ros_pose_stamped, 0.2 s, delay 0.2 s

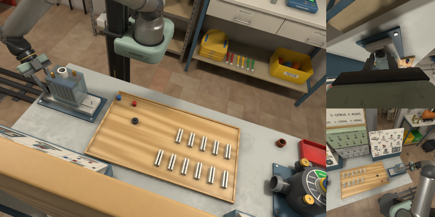R -226 -456 54, 63 -25 -73, 37 93 0, 36. Base. Camera 296 -895 757, -7 59 -81, 95 28 13
pose: {position: {x: -0.2257, y: -0.4556, z: 0.0541}, orientation: {x: 0.174, y: 0.914, z: -0.070, w: 0.359}}
gripper: {position: 0.0357}
base: {forward: 0.0000, left: 0.0000, turn_left: 0.000}

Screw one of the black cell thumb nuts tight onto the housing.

pose: {position: {x: -0.2250, y: -0.4557, z: 0.0540}, orientation: {x: -0.233, y: 0.900, z: 0.091, w: 0.357}}
base: {forward: 0.0001, left: 0.0000, turn_left: 0.000}
